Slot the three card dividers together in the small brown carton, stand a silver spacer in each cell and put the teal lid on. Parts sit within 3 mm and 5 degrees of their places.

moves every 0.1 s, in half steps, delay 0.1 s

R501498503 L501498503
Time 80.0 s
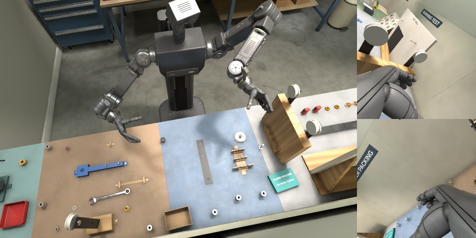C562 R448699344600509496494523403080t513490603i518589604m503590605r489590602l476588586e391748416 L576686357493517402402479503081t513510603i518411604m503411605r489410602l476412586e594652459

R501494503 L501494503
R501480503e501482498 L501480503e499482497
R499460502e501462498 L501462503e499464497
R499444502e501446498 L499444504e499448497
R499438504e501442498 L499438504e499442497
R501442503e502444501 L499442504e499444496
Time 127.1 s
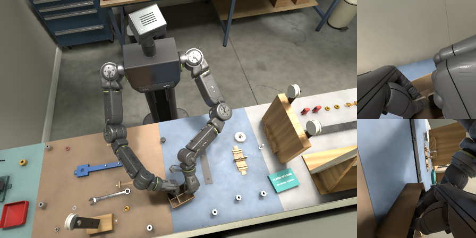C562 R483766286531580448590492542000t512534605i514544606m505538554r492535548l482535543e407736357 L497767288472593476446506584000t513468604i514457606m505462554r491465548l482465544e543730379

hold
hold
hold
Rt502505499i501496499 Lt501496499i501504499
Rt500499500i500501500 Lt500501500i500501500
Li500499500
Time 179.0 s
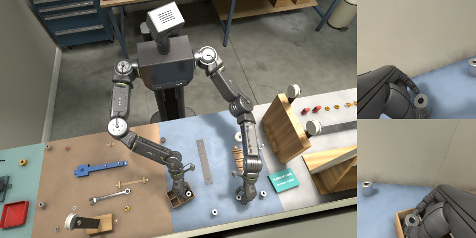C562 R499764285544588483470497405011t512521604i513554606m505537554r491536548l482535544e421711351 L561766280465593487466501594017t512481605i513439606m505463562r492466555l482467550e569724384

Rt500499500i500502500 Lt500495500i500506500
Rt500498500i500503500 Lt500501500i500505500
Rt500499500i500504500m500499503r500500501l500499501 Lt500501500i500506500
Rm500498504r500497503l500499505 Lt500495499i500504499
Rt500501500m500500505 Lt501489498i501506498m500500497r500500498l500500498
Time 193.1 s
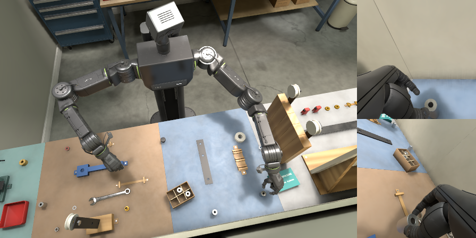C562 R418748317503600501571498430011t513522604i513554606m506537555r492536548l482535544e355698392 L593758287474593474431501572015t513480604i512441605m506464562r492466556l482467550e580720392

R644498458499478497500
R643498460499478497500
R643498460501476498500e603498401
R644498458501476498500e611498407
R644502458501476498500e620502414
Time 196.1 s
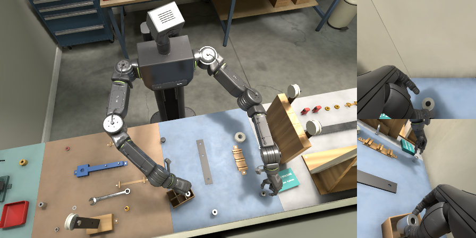C562 R495754293506600505594496466011t513522604i513554606m506537555r492536548l482535544e419704350 L592761287474593473431501572019t513483604i512438605m506464562r492466556l482467550e579721391

R499540504 L491526495
R497530503
R497520503
R499512504
R499506504
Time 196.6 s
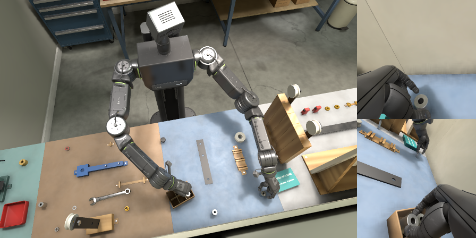C562 R496762293506600506594496466011t513522604i513554606m506537555r492536548l482535544e421708351 L591766285474593473431502572021t513484604i512437605m506464562r492466556l482467550e576722389

hold
Rt499508498m500500499
hold
hold
Rt500504499i500495499 L497498501t500495500i500505500
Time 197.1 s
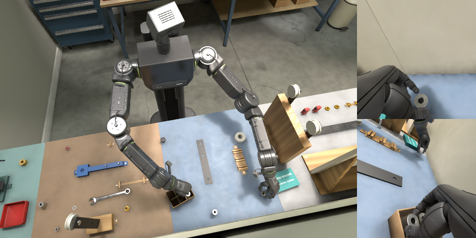C562 R496763293506600506594497466011t512522604i513554606m506538554r492536548l482535544e421709351 L591766285474593473431502572021t513484604i512437605m506464562r492466556l482467550e576722389

Rt501500500i500500501m500500501
Rt501499500i500501500 L496498501t500495500i500505500
Rt500498500i500501499 Lt500496500i500506500
Rt500497500i500503499 Lt500496500i500505500
Rt500496500i500504500 Lt500499500i501506500
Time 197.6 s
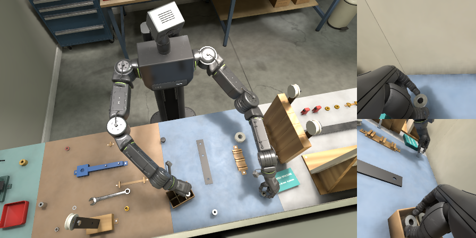C562 R496763293506600506594497466012t513522604i513555606m506537555r492536548l482535544e421709351 L591766285474593473431502572013t513479604i512443605m506464562r492466556l482467550e576722389

Rt500496500i500503500 Lt500498499i501504499
R497500503t500496500 Lt500493498i501508497m500500498r500500498l500500498
Rt501496501 Li501507498m500500497l501500498
Lt501491498i501507498r500500497
R497498503t501495501 Lm500500497l501500498
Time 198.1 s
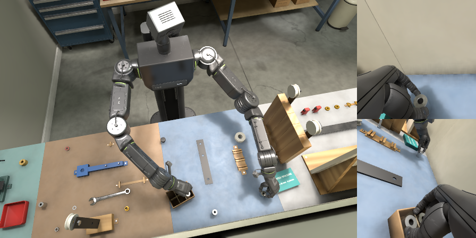C562 R496763293506600506594497466015t513520604i513558605m506537555r492536548l482535544e421709351 L591766285474593473431502572011t512478604i513446605m506463561r492466554l482467549e576722389

R497496503 Lm500500497r500500498
R497490503t501494501 Lr500500498l500500498
R497484503
R497476503 Lm500500498r500500498l500500498
R499472504
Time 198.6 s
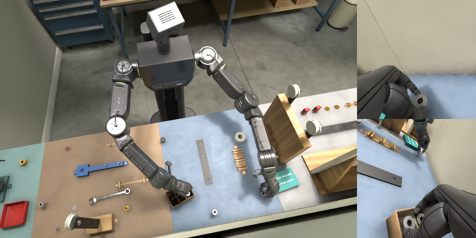C562 R496762293506600506594497466019t513516605i513558605m506537555r492536548l482535544e421708351 L591766285474593473431501572011t513478604i513445605m506463557r492467551l482467546e576722389

R499474504t500501500
R497478503t499504500i500501500m500499503r500500501l500500501 Lm500499498r500499499l500499499
R497484503t499506500m499500505r500497503l500498504
Ri500500499r500498504
Ri500499500m500500502r500499503l500499503
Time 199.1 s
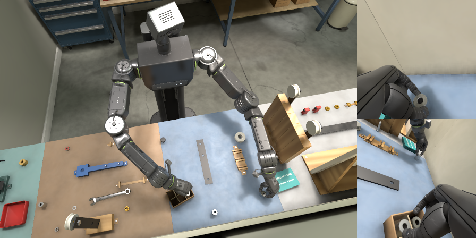C562 R496758293506600506594497466018t513517605i513559605m506537557r492535550l482534545e420706351 L591766285474593473431502572011t513478604i513445605m506463554r492466549l482466544e576722389

Rm500500502r500500502 Lt502492499r500499499l500499499
Rm500500502r500500502l501500501
Rl501500501
R497496503m500500502r500500502 L499496504
R493488502498502499500l500500501 L499488504
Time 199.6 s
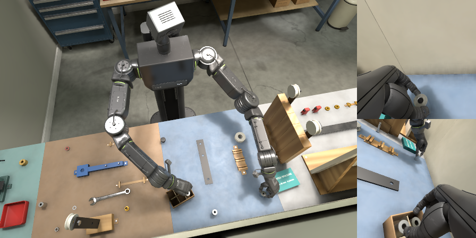C562 R496757293506600506594497466015t513520605i513559606m505537561r492534554l482533549e420706351 L591766285474593473431502572011t513478605i513445605m506462554r492465548l482465543e576722389

R483480501498506499500 L497478503
R456472499499512502500r500500501 L491452503500502500500
R425472497499522502500e433470506 L477430505499508502500
R392480495499530502500e407466514 L452414506499518502500
R368488493499538502500e392470522 L424414507499528504500
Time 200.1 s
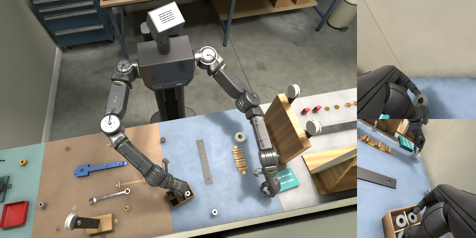C562 R490754292505600505592497461015t513520605i513559606m505537562r492534555l482533550e414703351 L590761285473593473432501573011t514478605i513445605m506462554r492465548l482465543e578721390

R353496493499542502500 L398432510499538504500
R349502494499544504500 L381454510499546504500e500498500
R347502491499546504500 L370472511498550506500e492502493
R349502492499546504500 L367486510498552506500e485504489
R349502492499546504500 L364496511498554506500
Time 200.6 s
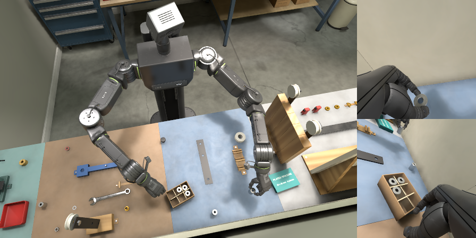C562 R462753290505600502577498437015t513520605i513559606m505537562r492534555l482533550e391697357 L571748286465592480452501588011t514478605i513445605m506462554r492465548l482465543e580719391

R349502492499544504500 L362498511498554506500
R349502492499544504500 L362500511498554506500
R347502491499544504500 L363498509498554506500
R347502491499546504500e446498546 L365498509498552506500
R349502492499546504500e452496544 L367498510498552506500
